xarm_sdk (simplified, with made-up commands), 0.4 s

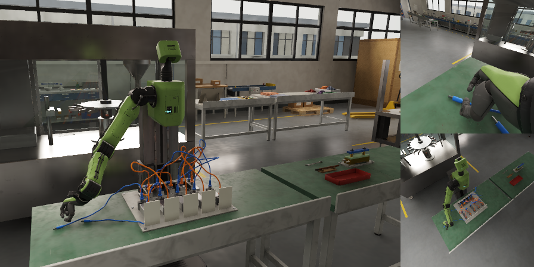R 307 -598 883, 7 -40 -92, -96 -28 5, 9, tips 18 30 107, 18 64 108, 6 43 74, -10 40 66. Base. Camera 1769 -614 1629, -87 42 -24, 43 90 1
arm.set_servo_cartesian([306.6, -597.6, 882.9, 176.7, -23.5, -72.5])
arm.set_gripper_position(78)
arm.move_thumb(17.7, 29.9, 106.8)
arm.move_index(17.8, 64.2, 108.1)
arm.move_middle(6.1, 43.2, 74.2)
arm.move_ring(-10.1, 40.4, 65.8)
base.move(0.0, 0.0, 0.0)

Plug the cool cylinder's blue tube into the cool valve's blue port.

arm.set_servo_cartesian([311.0, -613.5, 857.2, 179.2, -21.9, -73.5])
arm.set_gripper_position(79)
arm.move_thumb(17.6, 30.5, 106.0)
arm.move_index(17.6, 63.6, 107.4)
arm.move_middle(6.1, 43.8, 74.1)
arm.move_ring(-10.1, 40.4, 66.2)
base.move(0.2, 0.0, 0.0)
